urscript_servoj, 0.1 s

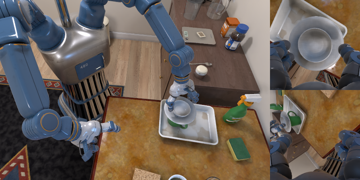R joints 4 51 -20 67 44 59 70, 642 -216 973, 29 58 -76, -26 -72 -65, 87, tips 0 -55 116, 15 54 118, -16 54 117. L joints -12 64 -23 58 5 37 73, 711 145 919, 39 -6 -92, -26 -97 -4, 90, tips 0 57 116, 15 -55 118, -16 -55 118. Torso joints 174. Camera 861 -306 1568, -41 42 -81, 65 76 6
servoj([0.0742, 0.8874, -0.3556, 1.1754, 0.7693, 1.0233, 1.2300]) # right
rq_move(62) # right
set_thumb([0.000, -0.055, 0.116]) # right
set_index([0.015, 0.054, 0.118]) # right
set_middle([-0.016, 0.054, 0.117]) # right
servoj([-0.2116, 1.1132, -0.3949, 1.0130, 0.0883, 0.6528, 1.2720]) # left
rq_move(55) # left
set_thumb([0.000, 0.057, 0.116]) # left
set_index([0.015, -0.055, 0.118]) # left
set_middle([-0.016, -0.055, 0.118]) # left
set_torso([0.174])

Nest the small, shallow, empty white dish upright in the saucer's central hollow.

servoj([0.0739, 0.8868, -0.3556, 1.1765, 0.7693, 1.0224, 1.2296]) # right
rq_move(61) # right
set_thumb([0.000, -0.056, 0.116]) # right
servoj([-0.2556, 0.9818, -0.4113, 1.1667, 0.0762, 0.6363, 1.2655]) # left
rq_move(8) # left
set_thumb([0.000, 0.068, 0.116]) # left
set_index([0.015, -0.066, 0.118]) # left
set_middle([-0.016, -0.067, 0.118]) # left
